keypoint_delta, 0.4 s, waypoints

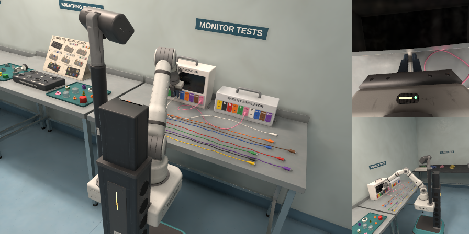R 54 678 1569, 18 91 37, 90 0 -43, 11. Base. Camera 1557, 3 47 88, 100 -7 0

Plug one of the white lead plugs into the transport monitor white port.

R499501498489499508514499496 B500500500
